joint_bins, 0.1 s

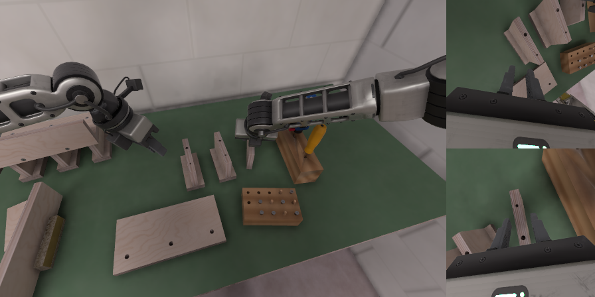R joints 87 21 -117 90 -128 59 93, 543 -91 84, 51 -4 -86, -9 -100 0, 38. L joints 73 59 -81 117 -98 68 28, 421 168 172, 16 -32 -93, -50 -84 20, 22. Torso joints 468. Base. Head 0 50. Camera 117 1 536, 64 0 -77, 1 -100 0

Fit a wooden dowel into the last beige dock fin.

135 137 130 138 133 131 124 89 125 118 122 133 114 121 134 52 130 128 128 128 128 128
